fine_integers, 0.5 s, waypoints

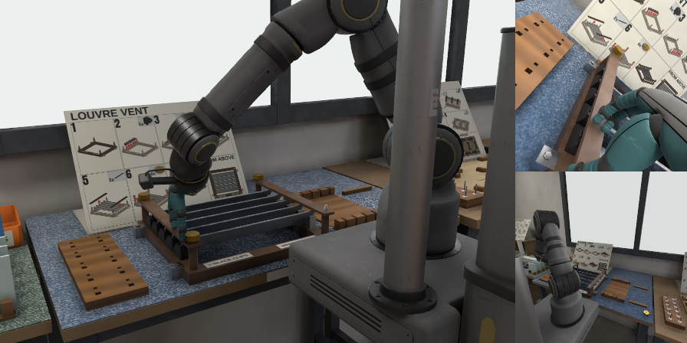R 320 325 89, 0 0 -100, 97 -23 0, 50, tips 16 5 104, 21 68 106, 5 68 106. Base. Camera -466 625 421, 83 -49 -26, -51 -86 -1
32013,32532,8912,24581,19538,36,5045,1639,471,10435,2052,6789,10568,509,6763,10555,0,0,0

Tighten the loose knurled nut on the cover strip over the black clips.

30937,29745,8873,24593,19523,66,3940,1487,1506,10410,2041,6724,10567,505,6776,10555,-8,-15,3
